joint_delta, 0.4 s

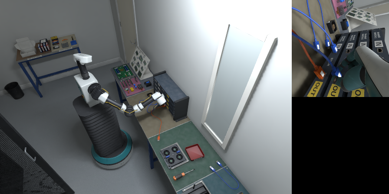R joints 39 36 73 73 -85 -102, 595 -390 135, 58 -1 -81, 6 100 3, 6, tips 19 31 125, 16 60 126, 7 45 63, -10 42 56, -22 42 51. Torso joints 403. Base. Camera -240 -1477 1564, 35 62 -70, 83 -55 -6

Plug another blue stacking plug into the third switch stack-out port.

R498500502498507498494t501535484i507465482m500501499r500501499l500500500 B500500500
